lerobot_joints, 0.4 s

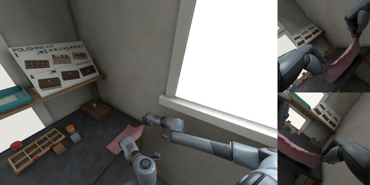R joints -4 68 -29 107 11 4 46, 562 -283 161, 48 29 -83, 72 41 56, 0, tips 15 43 124, 24 52 125, 6 52 125, -13 48 121. L joints 34 5 -82 90 -37 -99 96, 473 -120 161, 55 11 -83, -82 -14 -56, 0, tips 17 -36 124, 24 -51 125, 6 -48 125, -13 -47 121. Torso joints 724. Base. Head -25 32. Camera 131 -38 720, 77 -36 -53, -42 -91 0
{"right_j1.pos": -3.9, "right_j2.pos": 68.1, "right_j3.pos": -28.8, "right_j4.pos": 107.2, "right_j5.pos": 11.4, "right_j6.pos": 3.7, "right_j7.pos": 45.6, "right_grip.pos": 0, "right_thumb_x.pos": 15.2, "right_thumb_y.pos": 42.6, "right_thumb_z.pos": 124.3, "right_index_x.pos": 23.9, "right_index_y.pos": 51.8, "right_index_z.pos": 125.3, "right_middle_x.pos": 5.6, "right_middle_y.pos": 51.6, "right_middle_z.pos": 125.3, "right_ring_x.pos": -12.6, "right_ring_y.pos": 47.9, "right_ring_z.pos": 121.1, "left_j1.pos": 34.5, "left_j2.pos": 5.2, "left_j3.pos": -82.1, "left_j4.pos": 89.8, "left_j5.pos": -36.8, "left_j6.pos": -99.0, "left_j7.pos": 95.7, "left_grip.pos": 0, "left_thumb_x.pos": 16.6, "left_thumb_y.pos": -35.9, "left_thumb_z.pos": 124.0, "left_index_x.pos": 23.8, "left_index_y.pos": -50.8, "left_index_z.pos": 125.0, "left_middle_x.pos": 5.6, "left_middle_y.pos": -47.8, "left_middle_z.pos": 124.6, "left_ring_x.pos": -12.6, "left_ring_y.pos": -47.4, "left_ring_z.pos": 121.2, "t1.pos": 723.7, "forward.pos": 0.0, "left.pos": 0.0, "turn_left.pos": 0.0, "pan.pos": -25.1, "tilt.pos": 32.0}

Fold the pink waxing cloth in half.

{"right_j1.pos": 4.5, "right_j2.pos": 71.0, "right_j3.pos": -37.7, "right_j4.pos": 105.3, "right_j5.pos": 13.6, "right_j6.pos": 0.2, "right_j7.pos": 47.9, "right_grip.pos": 0, "right_thumb_x.pos": 20.8, "right_thumb_y.pos": 71.6, "right_thumb_z.pos": 111.7, "right_index_x.pos": 21.9, "right_index_y.pos": 32.9, "right_index_z.pos": 117.4, "right_middle_x.pos": 5.6, "right_middle_y.pos": 42.7, "right_middle_z.pos": 120.8, "right_ring_x.pos": -13.1, "right_ring_y.pos": 47.8, "right_ring_z.pos": 121.1, "left_j1.pos": 34.3, "left_j2.pos": 6.4, "left_j3.pos": -79.8, "left_j4.pos": 90.2, "left_j5.pos": -31.6, "left_j6.pos": -96.4, "left_j7.pos": 95.1, "left_grip.pos": 0, "left_thumb_x.pos": 19.8, "left_thumb_y.pos": -63.9, "left_thumb_z.pos": 112.3, "left_index_x.pos": 22.7, "left_index_y.pos": -32.9, "left_index_z.pos": 116.8, "left_middle_x.pos": 5.6, "left_middle_y.pos": -39.8, "left_middle_z.pos": 119.8, "left_ring_x.pos": -12.2, "left_ring_y.pos": -47.4, "left_ring_z.pos": 121.2, "t1.pos": 723.6, "forward.pos": 0.0, "left.pos": 0.0, "turn_left.pos": 0.0, "pan.pos": -25.1, "tilt.pos": 32.0}
